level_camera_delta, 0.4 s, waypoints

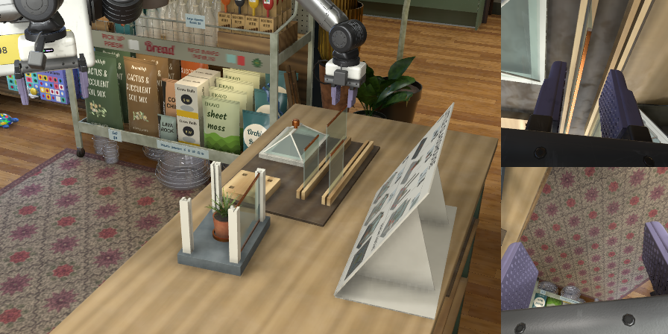R -358 450 1136, 0 100 0, -96 0 -29, 94. L 241 682 1647, 0 100 0, 90 0 -44, 32. Base. Camera 840, 0 47 88, 100 1 0

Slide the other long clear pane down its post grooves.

R500500500 L499509500500501499500 B500500500
